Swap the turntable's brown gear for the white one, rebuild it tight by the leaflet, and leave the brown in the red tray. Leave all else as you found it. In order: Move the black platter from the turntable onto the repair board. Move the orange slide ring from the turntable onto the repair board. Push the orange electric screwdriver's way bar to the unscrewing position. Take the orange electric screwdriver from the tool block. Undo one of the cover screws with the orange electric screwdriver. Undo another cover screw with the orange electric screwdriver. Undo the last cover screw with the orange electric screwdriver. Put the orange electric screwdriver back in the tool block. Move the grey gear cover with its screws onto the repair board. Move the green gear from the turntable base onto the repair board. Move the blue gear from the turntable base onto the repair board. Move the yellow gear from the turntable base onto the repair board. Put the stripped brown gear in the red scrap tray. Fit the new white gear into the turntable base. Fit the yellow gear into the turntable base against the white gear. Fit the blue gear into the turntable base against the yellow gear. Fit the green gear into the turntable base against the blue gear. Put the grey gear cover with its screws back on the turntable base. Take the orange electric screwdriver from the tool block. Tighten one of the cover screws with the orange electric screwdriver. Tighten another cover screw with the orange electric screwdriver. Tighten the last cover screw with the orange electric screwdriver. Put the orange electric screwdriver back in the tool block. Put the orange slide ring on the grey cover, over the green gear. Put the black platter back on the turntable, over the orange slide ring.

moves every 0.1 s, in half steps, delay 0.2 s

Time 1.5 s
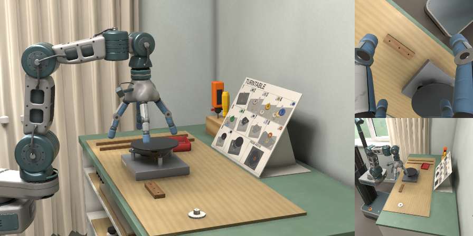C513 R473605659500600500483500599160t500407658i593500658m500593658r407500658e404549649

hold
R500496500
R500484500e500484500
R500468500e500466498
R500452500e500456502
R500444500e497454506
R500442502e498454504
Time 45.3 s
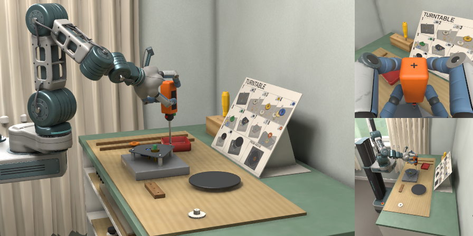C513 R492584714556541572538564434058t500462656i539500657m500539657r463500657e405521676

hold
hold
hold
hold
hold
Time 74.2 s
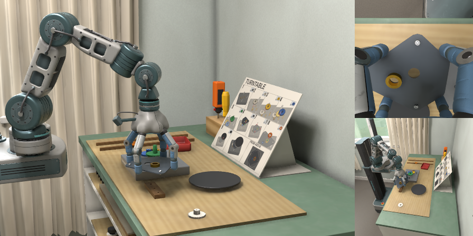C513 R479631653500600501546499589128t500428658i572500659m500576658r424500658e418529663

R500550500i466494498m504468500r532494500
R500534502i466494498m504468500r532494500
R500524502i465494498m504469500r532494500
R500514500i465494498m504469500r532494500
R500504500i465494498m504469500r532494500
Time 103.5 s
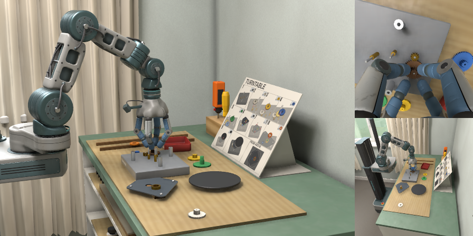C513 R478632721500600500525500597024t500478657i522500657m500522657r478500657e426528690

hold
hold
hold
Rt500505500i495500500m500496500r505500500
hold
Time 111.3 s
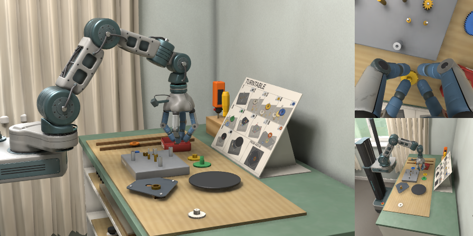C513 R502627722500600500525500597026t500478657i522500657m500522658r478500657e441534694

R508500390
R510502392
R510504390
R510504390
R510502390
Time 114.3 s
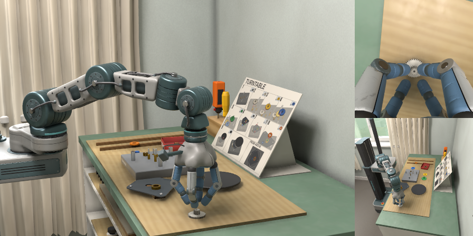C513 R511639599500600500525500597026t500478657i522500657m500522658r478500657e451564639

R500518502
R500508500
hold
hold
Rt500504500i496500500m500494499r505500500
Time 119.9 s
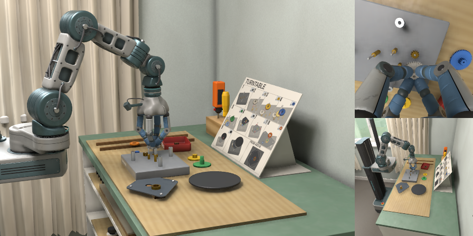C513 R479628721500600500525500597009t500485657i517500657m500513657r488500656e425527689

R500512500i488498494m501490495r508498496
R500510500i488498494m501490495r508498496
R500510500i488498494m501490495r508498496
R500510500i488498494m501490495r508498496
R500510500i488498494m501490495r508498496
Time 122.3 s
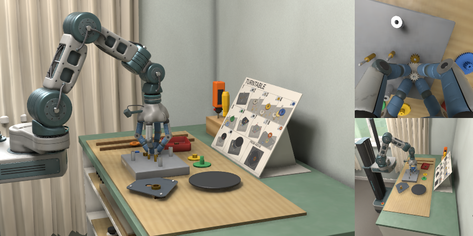C513 R479634721500600500525500597019t500479657i522500657m500517657r483500656e428529690

R502464500i499500500m500502500r499500500
R504450500m500503500r498500501
R512448503t500499500m500504500r496500501
R527464509i500500501
R545482515i501500500
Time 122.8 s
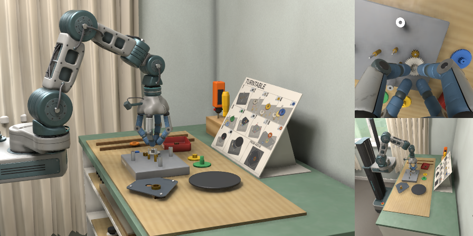C513 R480625721500600500525500597023t500479657i521500657m500520657r481500657e425527688

R566498521
R581504527
R589510530r499500500
R591516530
R585524528e567546534
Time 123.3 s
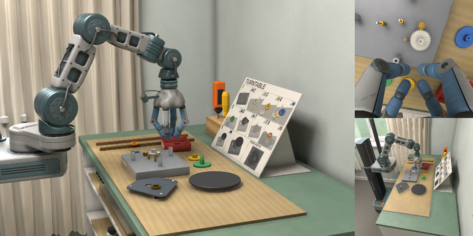C513 R498623727499600500525500597025t500478657i522500657m500522657r479500657e439532696

R574530524
R551536516
R529536509
R512524503
hold
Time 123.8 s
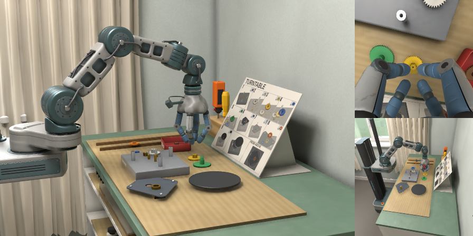C513 R514631732499600500525501597025t500478657i522500657m500522657r478500657e453542703

hold
hold
R500520498
R500540498
R500544498
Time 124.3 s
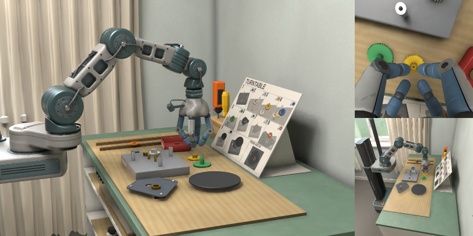C513 R514634732500600500525500597025t500478657i522500657m500522657r478500657e454543703

R498534500
R498524500
R500518500
hold
R500502500
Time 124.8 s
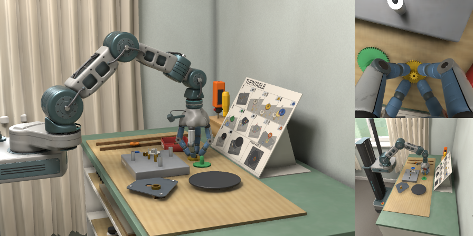C513 R514642732500600500525500597025t500478657i522500657m500522657r478500657e456545704

hold
Rt500504500i496500500m500496500r504500500
hold
Rt500504500i496500500r504500500
Rt500504500i496500500m500496500r504500500
Rt500504500i496500500m500496500r504500500
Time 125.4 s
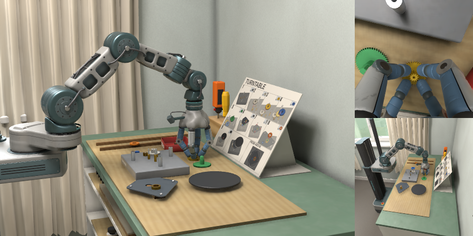C513 R514643732500600500525500597019t500481657i519500657m500519657r481500657e456545704

Rt500504500i496500500m500496500r504500500
Rt500505500i496500500m500496500r505500500
Rt500501500i499500500m500499500r501500500
Rt500503498i495500497m500495497r505500497
Rt500506496i490500494m500490494r509500494
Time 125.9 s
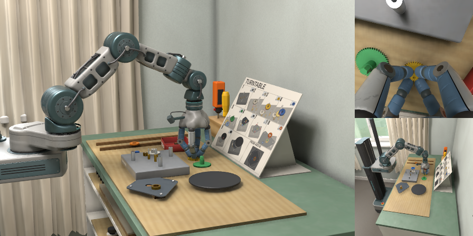C513 R514643732500600500525500597011t500486658i515500658m500516658r485500658e456545704

Rt500508495i488500493m500488493r512500493
Rt500507496i489500494r511500494
hold
hold
R498482498m500489495
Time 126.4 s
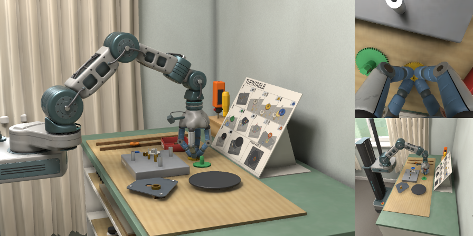C513 R514643732500600500525500597009t500487657i514500657m500514657r486500657e456545704

R491462495
R474446485
R455442475
R440442465
R428448458
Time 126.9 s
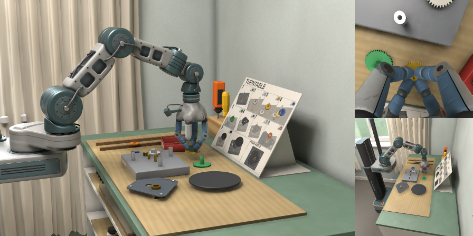C513 R509633729500600500525500597009t500487657i514500657m500514657r486500657e449539700

R421458455
R417470452
R423480455
R432490462
R451502472
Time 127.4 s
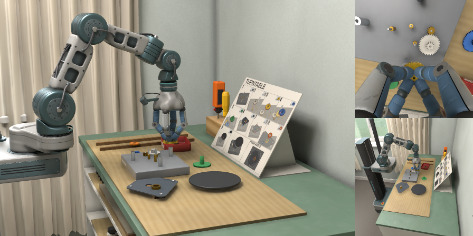C513 R491623718501600500525500597009t500487657i514500657m500514657r486500657e433529691

R468514482
R485520492
R494518497
R500510500
hold
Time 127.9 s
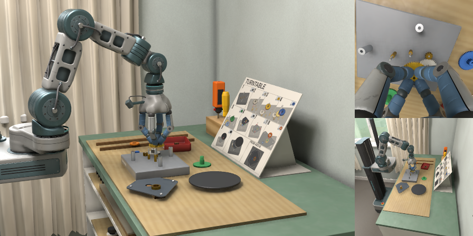C513 R481626713500600500525500597009t500487657i514500657m500514657r486500657e424526685

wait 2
R500502500
R500504500
R500506500
R500508500
R500510500
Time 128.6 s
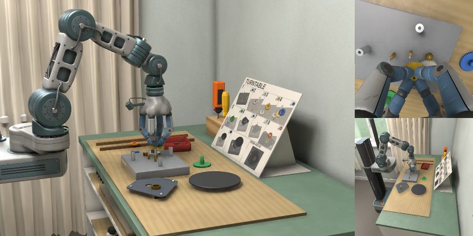C513 R481627713500600500525500597009t500487657i514500657m500514657r486500657e425527686

R500510500t500506497m500488494
R500510500
R500510500
R500510500
R500510500
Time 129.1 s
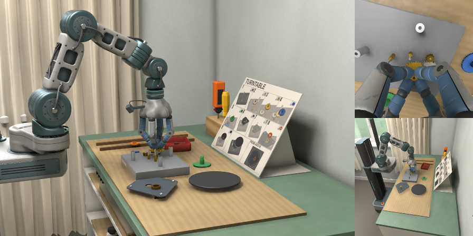C513 R481629713500600500525500597009t500486657i514500657m500514657r486500657e426527686

R500510500e500508498
R500510500
R500508500
hold
hold
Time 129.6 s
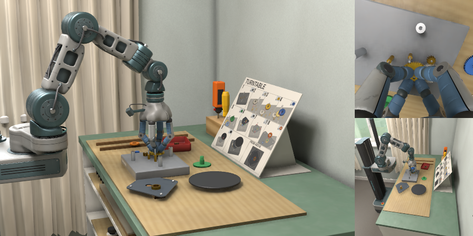C513 R481632713500600500525500597009t500486657i514500657m500514657r486500657e427529686

hold
Rt500503499i495500498m500494497r505500498
Rt500499500i501500500m500499500r501500500
Rt500498500i502500500m500502500r498500500
Rt500496500i504500500m500504500r496500500
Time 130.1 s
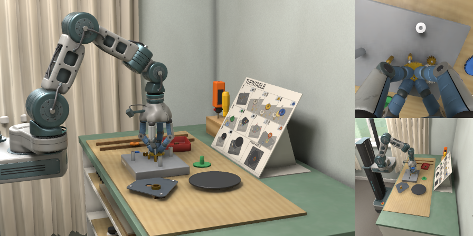C513 R481632713500600500525500597010t500486657i515500657m500514657r486500657e427529686

Rt500496500m500504500r496500500
Rr497500500
Rt500498500i502500500m500503500r497500500
Rm500502500
Rt500499500
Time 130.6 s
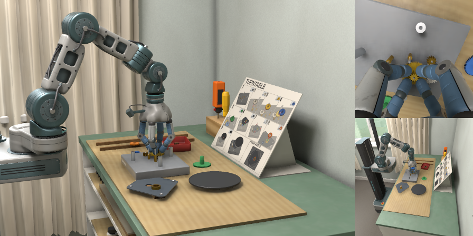C513 R481632713500600500525500597021t500480657i520500657m500520657r480500657e427529686

Ri501500500
R500488500
R500468500
R495454506
R488454517t500499500
R478468538t500498500i502500500m500502500r498500500
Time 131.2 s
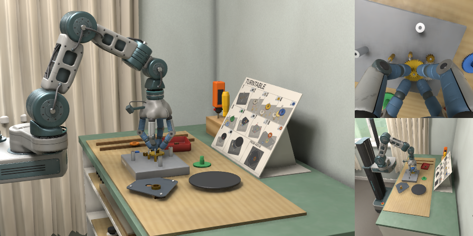C513 R481627713500600500525500597022t500480657i520500657m500520657r480500657e424527685

R465486562
R455502581m500501500
R448512591
R446520591
R448528587
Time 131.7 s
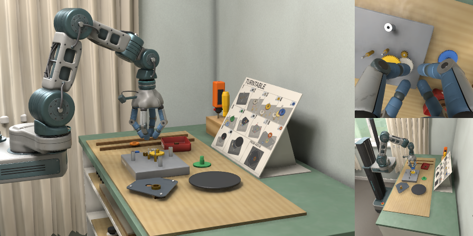C513 R472624730500600500525500597025t500478657i522500657m500522657r478500657e421525691

R458534572
R473538547
R485530525
R495514509
hold
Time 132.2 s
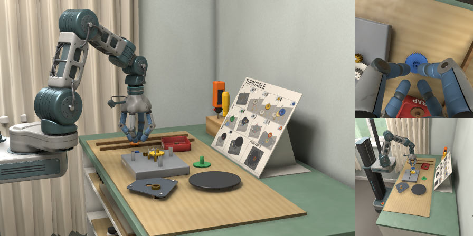C513 R463631746500600499525501597025t500478657i522500657m500522657r478500657e424527699

hold
hold
hold
R500520500
R500540500e509516513
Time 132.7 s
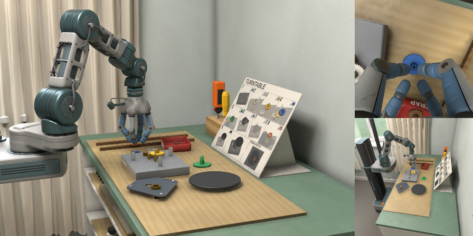C513 R462632747500600500525500597025t500478657i522500657m500522657r478500657e424527700

R500544498
R498534498
R500526500
R500518500
R500510500
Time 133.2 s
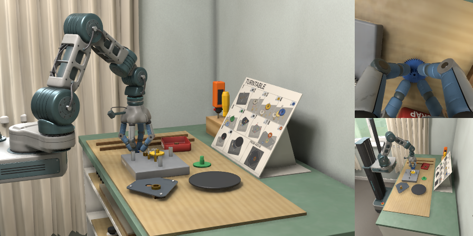C513 R462641746500600500525500597025t500478657i522500657m500522657r478500657e427530703

hold
hold
Rt500504500i496500500m500496500r504500500
hold
Rt500504500i496500500m500496500r504500500
Rt500504500i496500500m500496500r504500500
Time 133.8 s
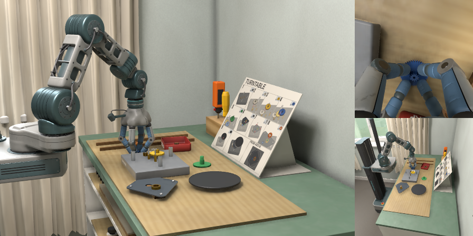C513 R462643747500600500525500597021t500480657i521500657m500520657r480500657e427531704

Rt500504500i496500500m500496500r504500500
Rt500504500i496500500m500496500r504500500
Ri496500500m500496500r504500500
Rt500499500i501500500m500501500r504500500
Rt500503498i496500498m500496498r503500498
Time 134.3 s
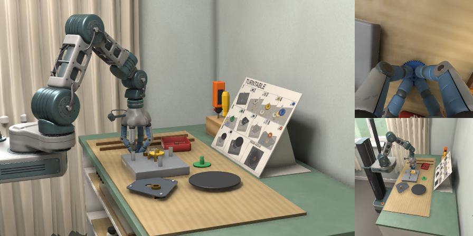C513 R462643747500600500525500597011t500485658i516500658m500515658r485500658e427531704

Rt500506497i492500496m500492496r507500496
Rt500509496i487500493m500487493r511500494
Rr511500494
hold
hold
R500478496
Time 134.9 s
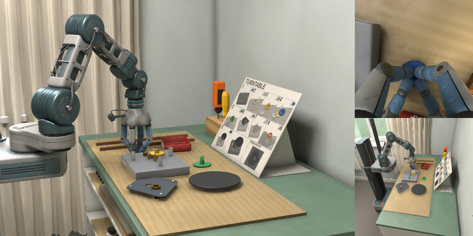C513 R462643747500600500525500597009t500486657i515500657m500514657r487500657e427531704

R503458490
R510452469
R518456446
R527458422
R530460409
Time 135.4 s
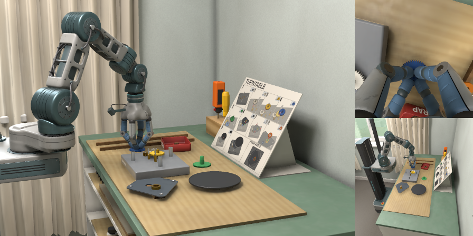C513 R464635742500600500525500597009t500486657i515500657m500514657r487500657e424527697

R533460403
R533460405
R530464413
R527470424
R518486444
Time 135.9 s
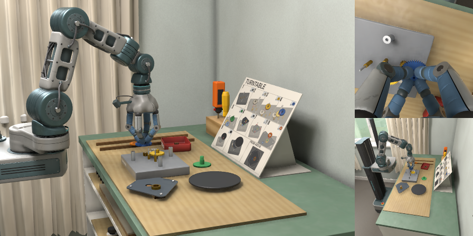C513 R471624718500600500525500597009t500486657i515500657m500514657r487500657e417524683

R512504463
R506516483
R503520494
hold
R500504502
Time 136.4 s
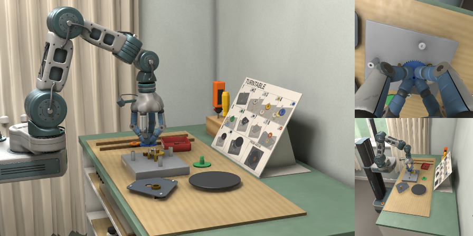C513 R475624707500600500525500597009t500486657i515500657m500514657r487500657e417524681

hold
hold
hold
R500502500
R500504500
R500506500
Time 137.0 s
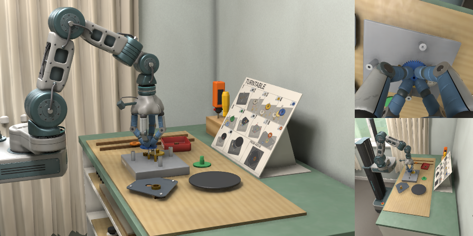C513 R475625707500600500525500597009t500486657i515500657m500514657r487500657e418524681

R500508500
R500510500
R500510500
R500510500
R500510500
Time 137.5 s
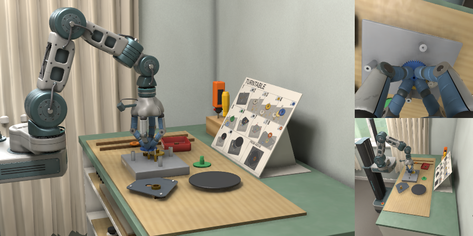C513 R475627707500600500525500597009t500486657i515500657m500514657r487500657e419525682

R500510500
R500510500
R500510500
R500510500
R500508500
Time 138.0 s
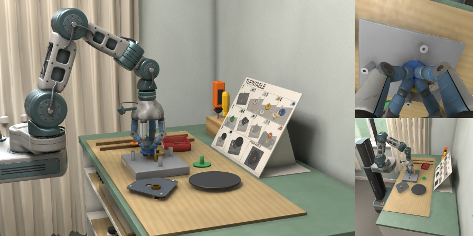C513 R475630707500600500525500597009t500486657i515500657m500514657r487500657e420525682

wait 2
Rt500505498i492500496m501492496r508500496
Rt500502499i497500499m500497499r503500499
Rt500499500i501500500m500501500r499500500
Rt500497500i503500500m500503500r497500500
R500502500t500495500i505500500m500505500r495500500
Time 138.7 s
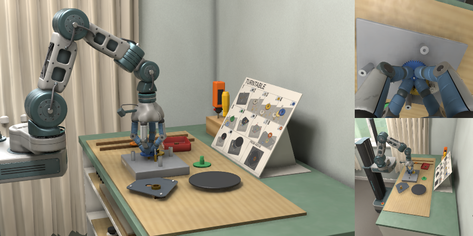C513 R475631707500600500525500597011t500485657i516500657m500515657r486500657e420526682

hold
Rt500497500i503500500r497500500
Ri502500500r498500500
Ri502500500m500502500r498500500
Rt500499500r499500500
R500498500i501500500m500502500
R500480500
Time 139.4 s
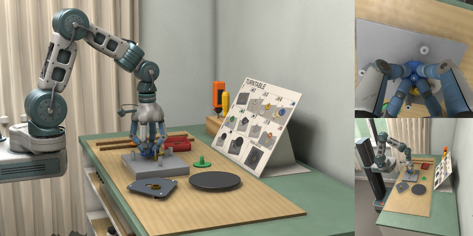C513 R475631707500600500525500597020t500480657i520500657m500519657r481500657e420526682

R502458500i499500500
R508446501r499500500
R518450502i500500501m500500501r499500501
R544470507t500499501r499500501
R567492510e550518518
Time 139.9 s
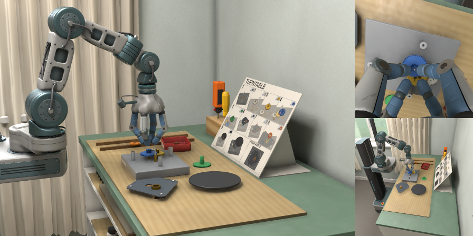C513 R477621707500600500525500597022t500480657i520500657m500521657r480500657e417524681

R589508510r499500500e572530524
R602514509
R607518512
R607524514
R601528513
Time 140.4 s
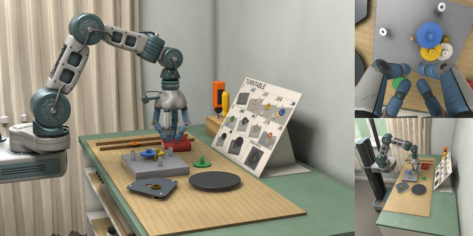C513 R500622710499600500525500597023t500479658i521500658m500521658r479500657e437532687

R591534512
R564540507
R534540504
R512526501
hold
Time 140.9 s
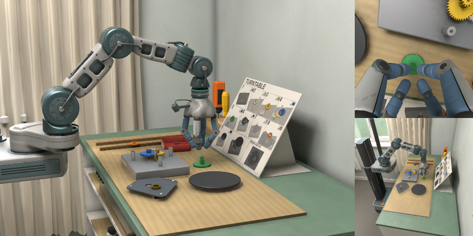C513 R519631712499600500525500597023t500479658i521500658m500521658r479500657e454542694

hold
hold
R500500500
R500512500
R500530500
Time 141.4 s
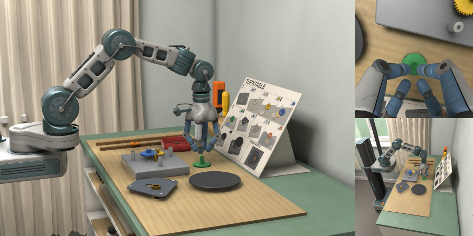C513 R520632712500600500525500597023t500479658i521500658m500521658r479500657e455542694

R500542500
R500540500
R500530500
R500520500
R500514500
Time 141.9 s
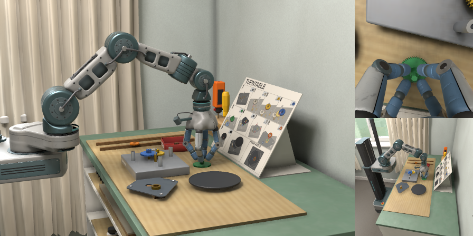C513 R520641712500600500525500597023t500479658i521500658m500521658r479500657e457545694

hold
hold
Rt500506500i494500500m500494500r505500500
hold
Rt500506500i494500500m500494500r505500500
Rt500506500i494500500m500494500r505500500
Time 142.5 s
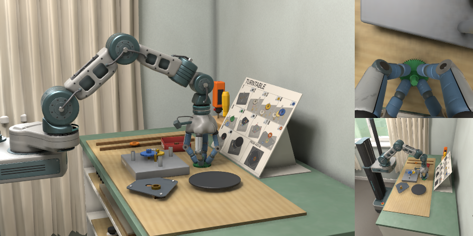C513 R520643712500600500525500597017t500482658i518500658m500518658r481500657e458546695

Rt500501499i499500499m500499499r505500500
Rt500503498i497500498m500497498r501500499
Rt500506497i492500496m500492496r505500497
Rt500509496i487500494m500487494r509500494
Ri487500494m500487494r511500495
